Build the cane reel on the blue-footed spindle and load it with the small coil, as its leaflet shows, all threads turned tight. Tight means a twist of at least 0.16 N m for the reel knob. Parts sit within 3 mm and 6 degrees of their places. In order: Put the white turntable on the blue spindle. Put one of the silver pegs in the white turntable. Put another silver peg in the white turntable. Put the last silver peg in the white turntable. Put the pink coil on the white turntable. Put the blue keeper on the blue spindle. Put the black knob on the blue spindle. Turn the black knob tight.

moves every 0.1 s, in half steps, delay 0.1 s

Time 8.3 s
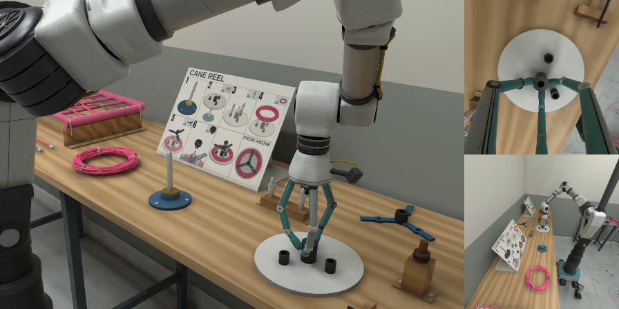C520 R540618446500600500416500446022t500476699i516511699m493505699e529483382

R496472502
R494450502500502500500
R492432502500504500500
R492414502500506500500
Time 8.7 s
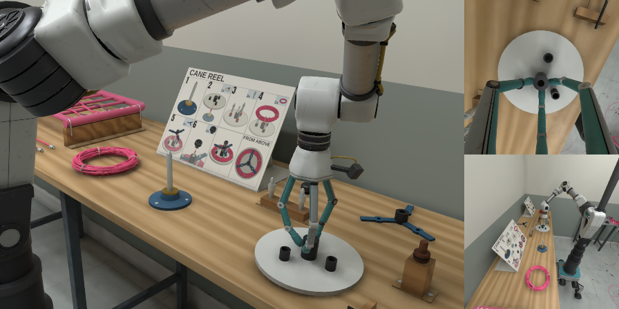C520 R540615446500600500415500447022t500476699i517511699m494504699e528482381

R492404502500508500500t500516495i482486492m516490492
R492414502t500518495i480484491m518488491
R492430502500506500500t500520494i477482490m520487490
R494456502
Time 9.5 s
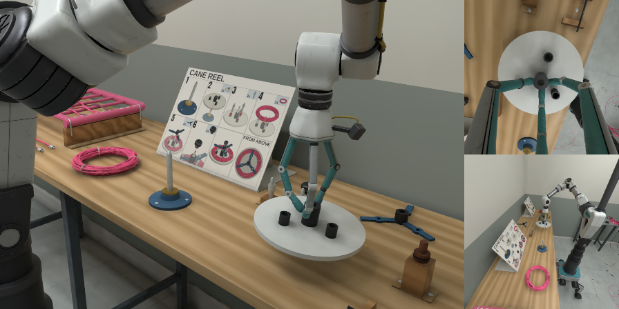C520 R539597446500600500413500451020t500477699i516511699m495503698e523473375

R496510500i478481490m518488491
R496526500
R498550500
R498568500
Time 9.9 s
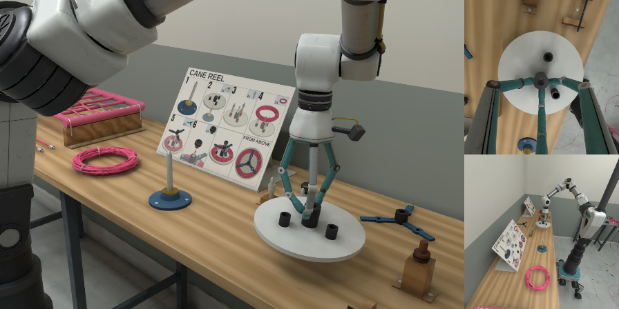C520 R538600446500600500413500451020t500476699i517510699m495503698e524474376

R498576500i477480489m517488491
R496576500
R496560500
R496544500
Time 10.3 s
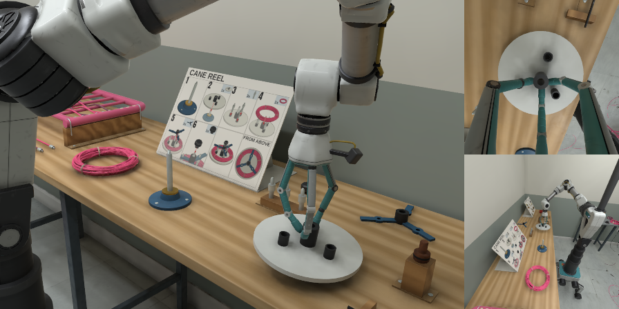C520 R539612446500600500413500451020t500476699i517510699m495503698e527479381

R496530500
R496522500
R498514500
R498508502t500515496i483485492m513491494
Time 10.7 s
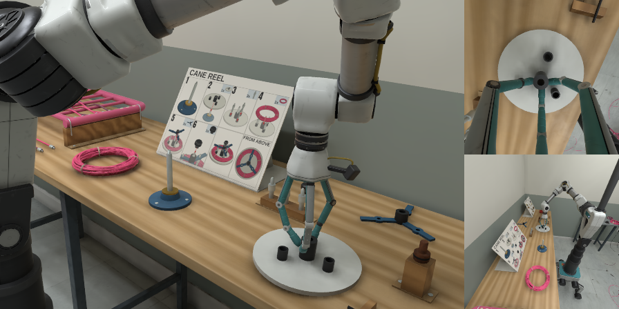C520 R538617446500600500413500451020t500476699i517510699m495503698e528481384

R498500500t500505499i494494498m504497498
R496496500t500499500i501500500m499500500
R496494500t500499500i501500500m499500500
R496492500t500499500i501501500m499501500
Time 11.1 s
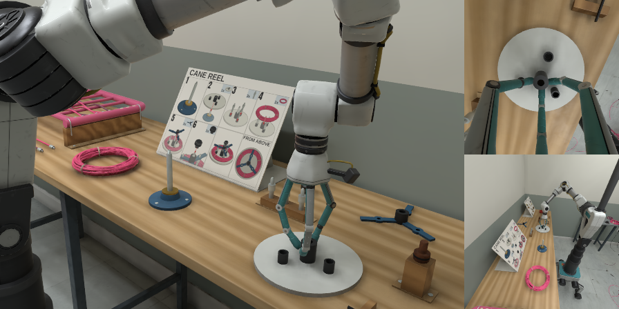C520 R539618446500600500413500451024t500474699i518511699m494504699e529482384

R496484500t500498500i501501500m498501500
R496472500t500494500i505502500m494504500
R498452500t500490500i508504500m485509500
R502432500t500493500m482510500
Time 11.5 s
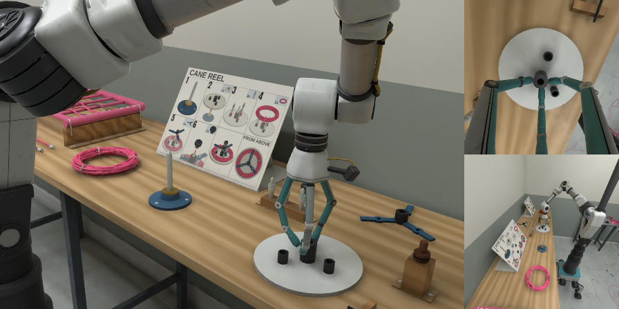C520 R538616446500600500413500451029t500471699i520512699m491505699e528481383

R504420498t500498500e483478457
R506416498t500503501m494503501e483478457
R504428498t500504501m498501501e484482463
R504444498t500503500e490490473
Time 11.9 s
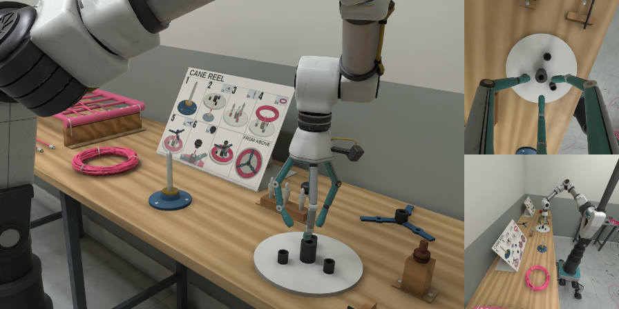C520 R539606446500600501413500451051t500466699i527516699m474515699e525477378

R502464498
hold
hold
hold
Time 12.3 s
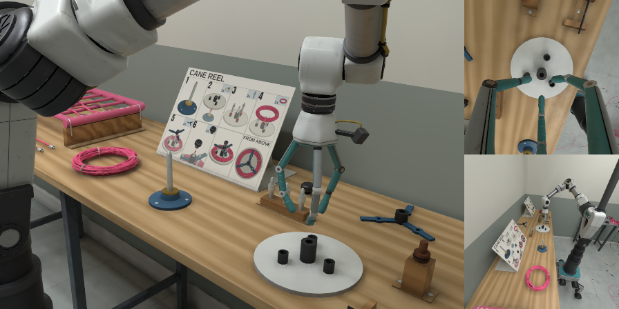C520 R540599446500600500413500451050t500469699i527516699m473516700e524474375

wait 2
R498498498 B500500501
R498498494500502500500 B500500503
R499498490 B499499506
R499498484500504500500 B499499509
